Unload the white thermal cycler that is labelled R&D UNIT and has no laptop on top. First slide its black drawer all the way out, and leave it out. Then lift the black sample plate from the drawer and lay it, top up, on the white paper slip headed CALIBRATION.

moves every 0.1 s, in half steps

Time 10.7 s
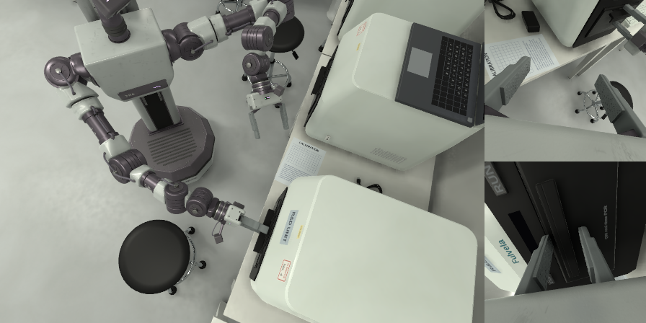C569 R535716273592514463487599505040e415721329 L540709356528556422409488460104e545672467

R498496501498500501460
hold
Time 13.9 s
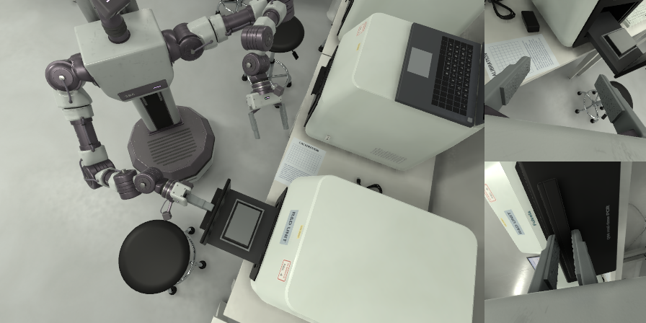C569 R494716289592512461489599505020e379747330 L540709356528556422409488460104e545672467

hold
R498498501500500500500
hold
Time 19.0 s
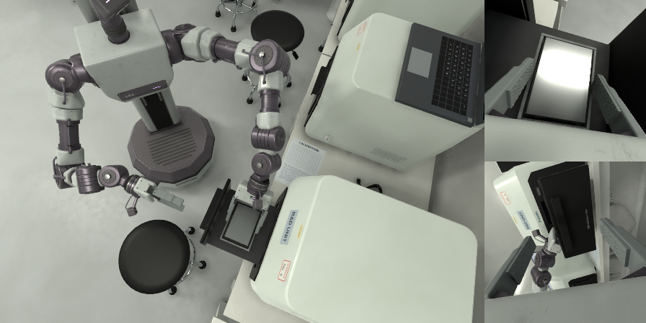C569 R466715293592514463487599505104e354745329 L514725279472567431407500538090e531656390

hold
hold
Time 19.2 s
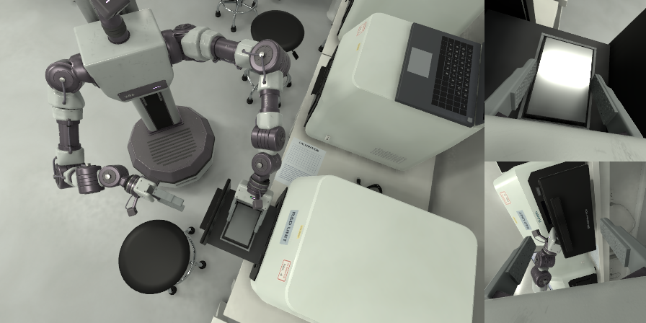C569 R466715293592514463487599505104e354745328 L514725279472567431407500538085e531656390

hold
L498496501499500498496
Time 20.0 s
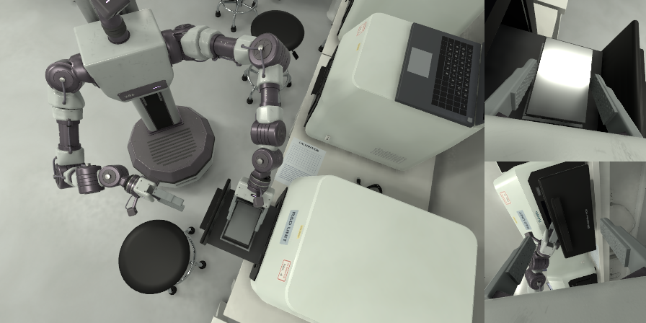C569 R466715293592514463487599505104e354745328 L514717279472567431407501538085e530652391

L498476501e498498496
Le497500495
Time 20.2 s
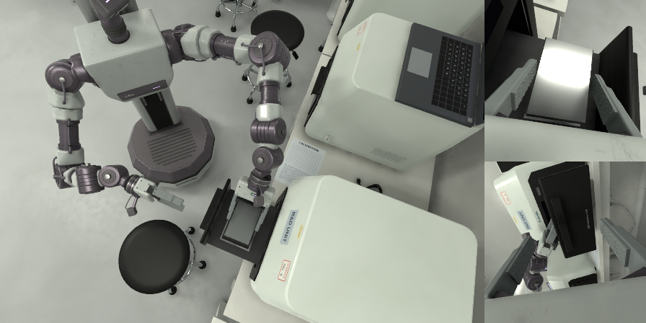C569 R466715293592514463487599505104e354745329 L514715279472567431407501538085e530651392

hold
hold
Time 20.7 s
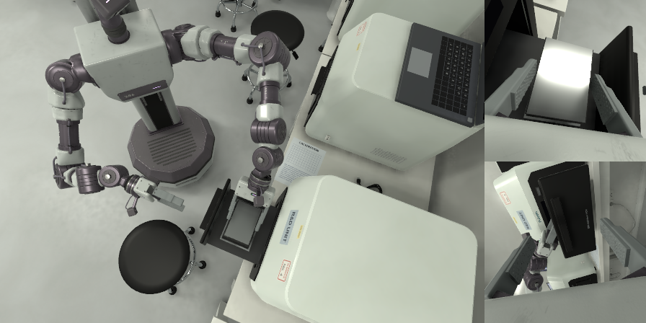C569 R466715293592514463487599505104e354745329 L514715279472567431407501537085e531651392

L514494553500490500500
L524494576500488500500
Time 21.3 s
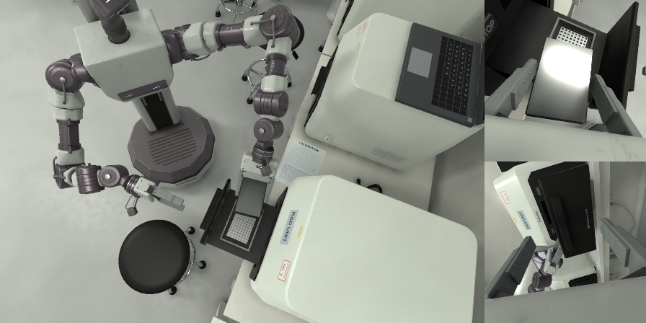C569 R466715293592514463487599505104e354745329 L522714302484567427402500522085e539648415

L536508599500464500500
L537512596500462500500
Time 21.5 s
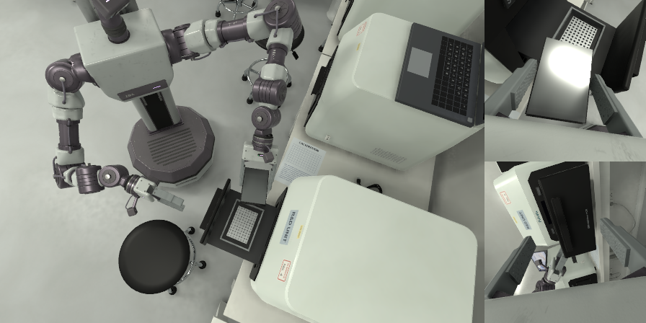C569 R466715293592514463487599505104e354745329 L525715311492567426401500510085e542649424

L538512598503460501500
L538512598502458499500
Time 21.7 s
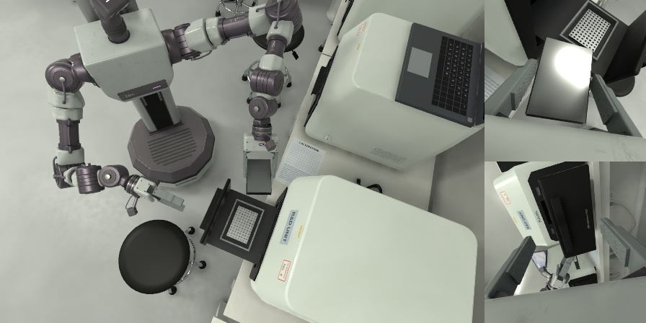C569 R466715293592514463487599505104e354745329 L529717320502567426400499497085e543650432

L541514591502458499500
L545516581500458500500
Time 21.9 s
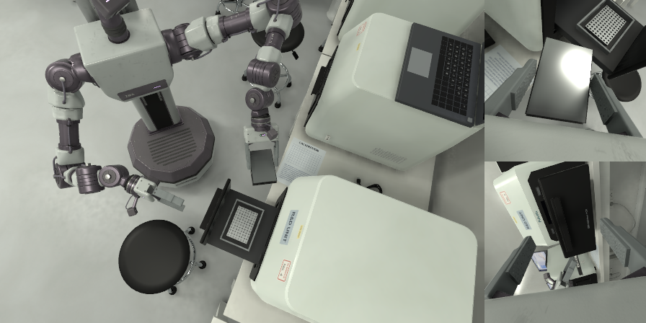C569 R466715293592514463487599505104e354745329 L533718329512567427401500483085e544651438

L550520562500458500500
L556524543502456499500
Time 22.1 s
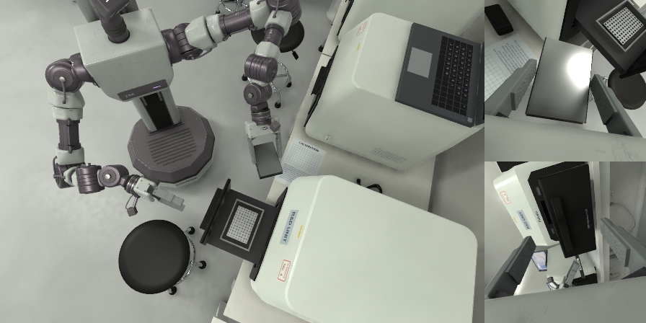C569 R467715293592514463487599505104e354745329 L537720336521567429405499470085e544652442

L562526524502456499500
L564528514502458499500
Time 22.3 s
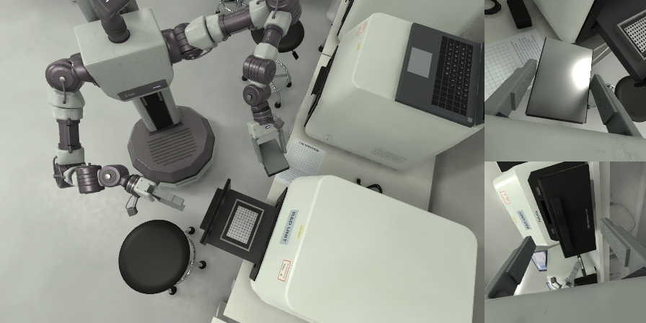C569 R467715293592514463487599505104e354745329 L543722339532567433410499457085e543650439

L567530512502458499500
L566530513500458500500e491488439
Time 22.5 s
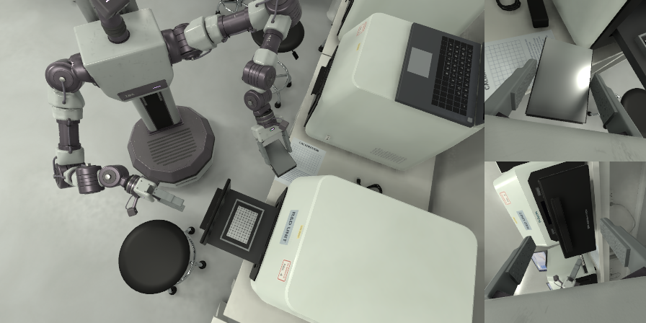C569 R466715293592514463487599505104e354745329 L550726340540568438417500445085e542648434

L565528511499458498500e491492435
L563528512499458498500
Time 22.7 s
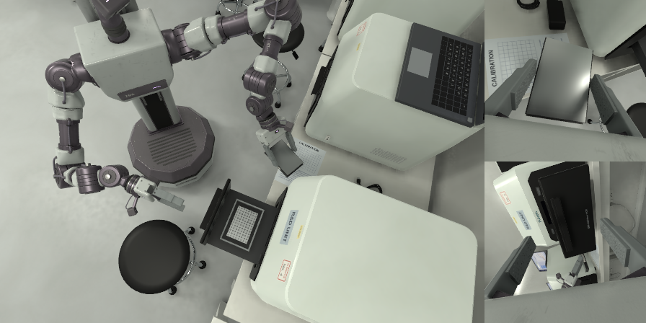C569 R467715293592514463487599505104e354745329 L557729341549567445425499433085e542647429

L562530510500458500500
L560530511500460500500
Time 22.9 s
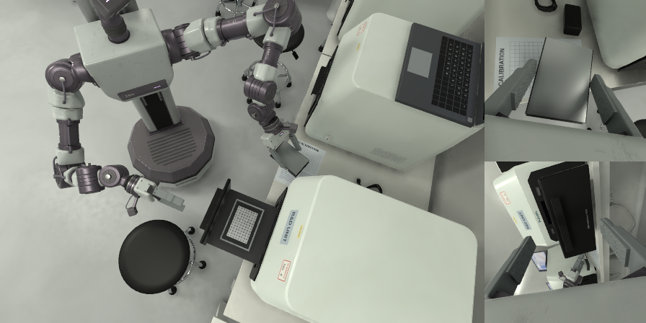C569 R467715293592514463487599505104e354745329 L563732342556567452435499424085e540647423

L559536510502464499500
L556542507502470499500
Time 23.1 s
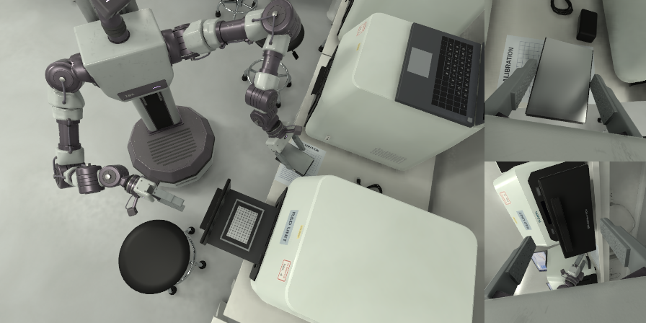C569 R466715293592514463487599505104e354745329 L569735342562567459445500416085e539647417

L547548503500476500500
L533546498499484498500
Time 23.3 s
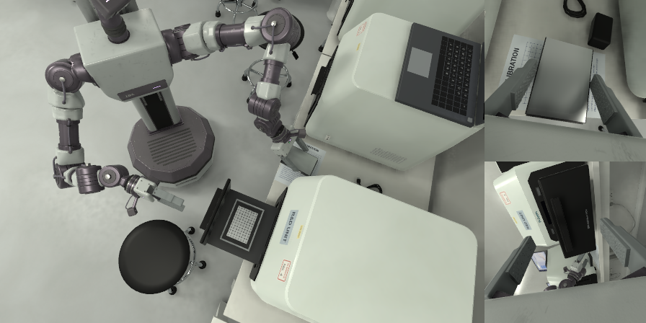C569 R466715293592514463487599505104e354745329 L574740343565568465453500412085e539650412

L520540499499492498500
L509530500500496500500
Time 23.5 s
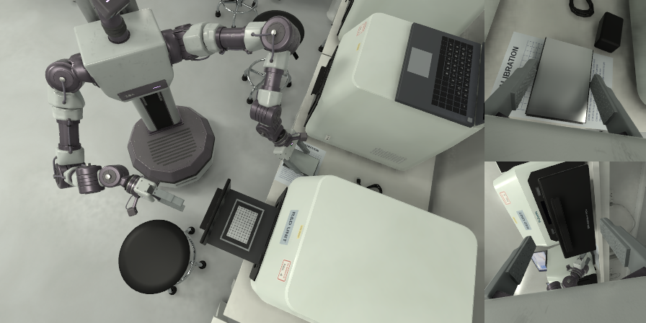C569 R467715293592514463487599505104e354745329 L576745342567567467456500410085e539652408

L503520501
L498512501
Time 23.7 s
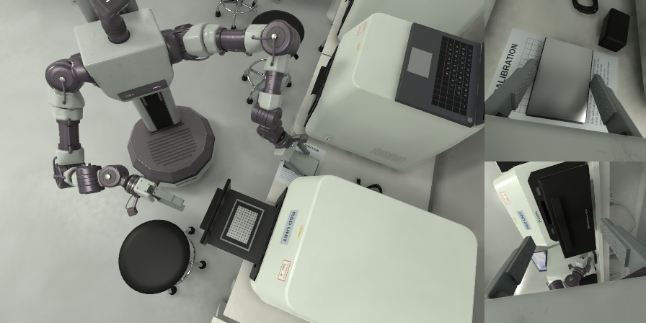C569 R467715293592514463487599505104e354745329 L577747342566568468457500410085e540654407

L498506501
L498504501
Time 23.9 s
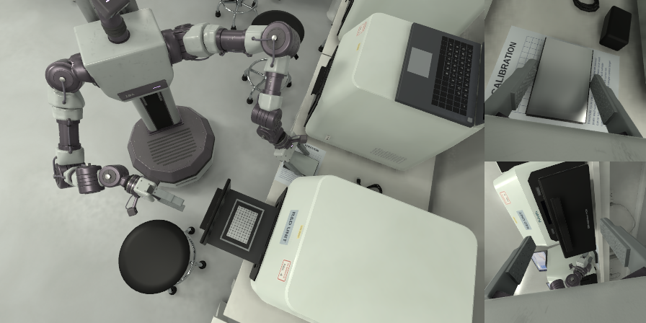C569 R466715293592514463487599505104e354745329 L577748342566568468457500410085e540654407

hold
hold
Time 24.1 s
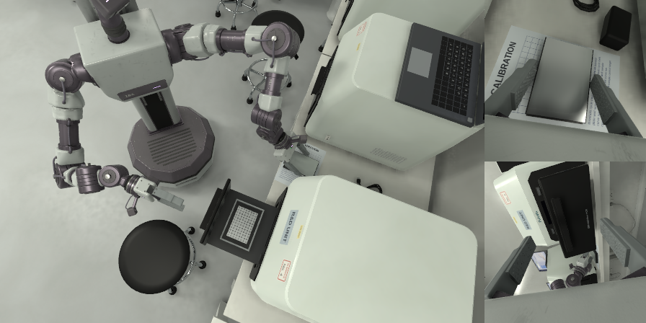C569 R466715293592514463487599505104e354745329 L577748342567567468457500410085e540655407

hold
L498500501500500500520
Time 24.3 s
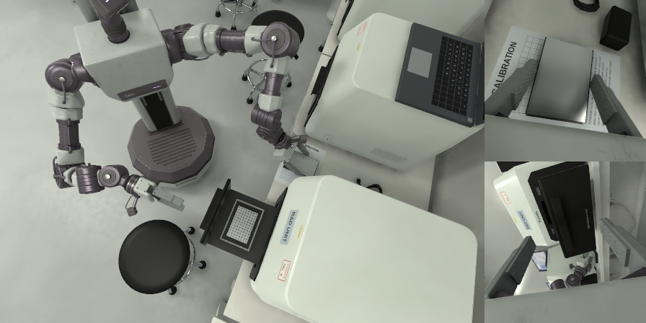C569 R466715293592514463487599505104e354745329 L577748342567567468457500410085e540655407

hold
hold
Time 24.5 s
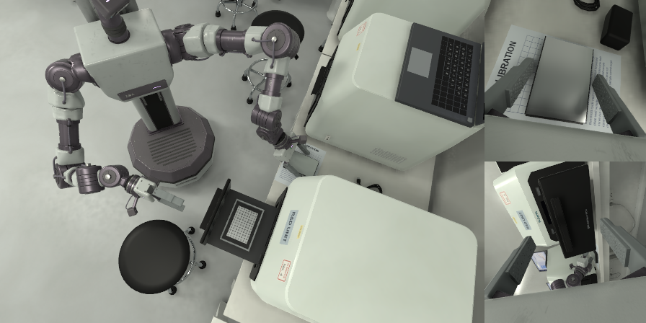C569 R467715293592514463487599505104e354745329 L577749342567567468457500410099e540655406

hold
hold
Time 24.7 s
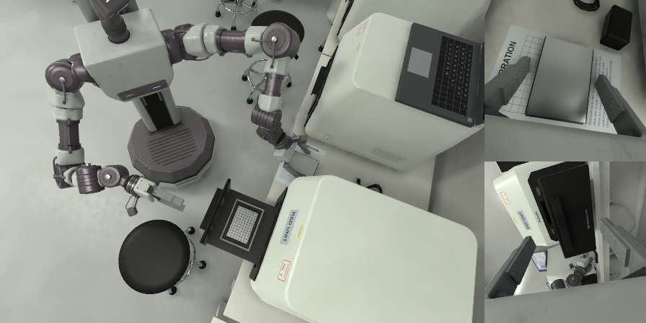C569 R466715293592514463487599505104e354745329 L577748342567567468457500410104e540655407

hold
L496492502
L496482502
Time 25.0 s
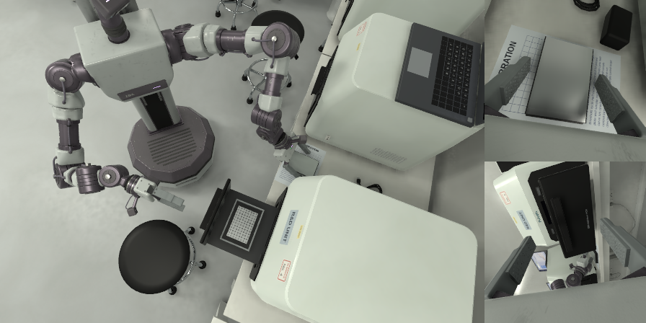C569 R467715293592514463487599505104e354745329 L577748342567567468457500410104e540655407

L493460504
L486432507
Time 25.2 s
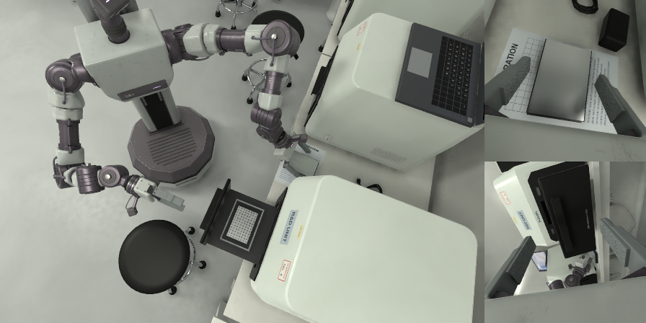C569 R467715293592514463487599505104e354745329 L577746342567567468457500410104e539653408

L478408509
L469396514
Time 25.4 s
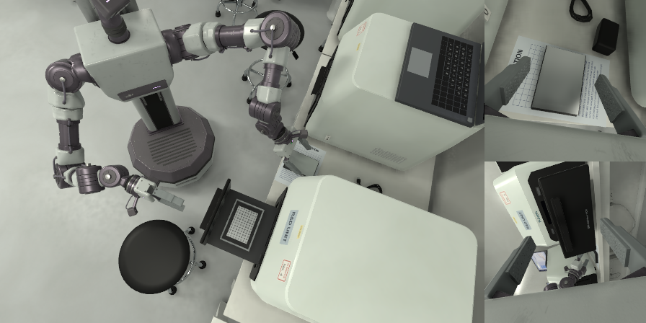C569 R467715293592514463487599505104e354745329 L575737343567567468457500410104e538648411

L469404514e480450531
L475426513
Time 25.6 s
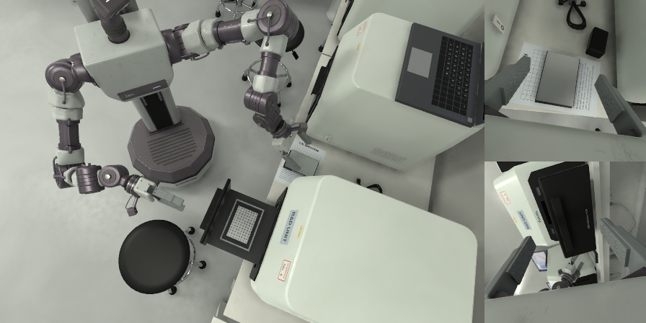C569 R466715293592514463487599505104e354745329 L572727344567567467456500410104e536642414

L487458509
L495480503
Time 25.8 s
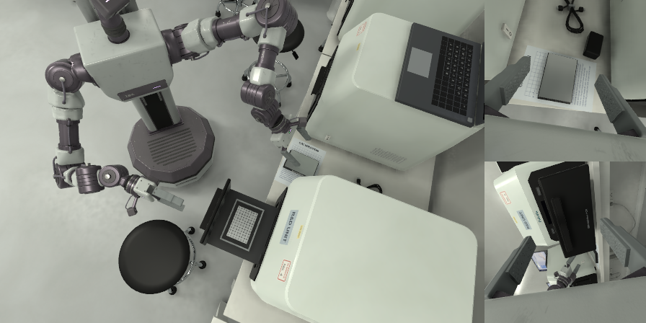C569 R466715293592514463487599505104e354745329 L570723345567567468457500410104e535640416

hold
L498498501
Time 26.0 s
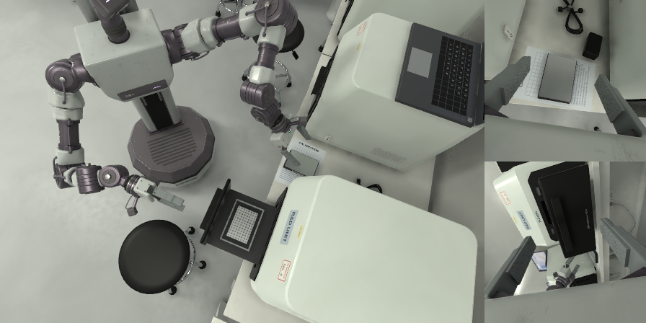C569 R466715293592514463487599505104e354745329 L570722345567567468457500410104e534639416

hold
hold
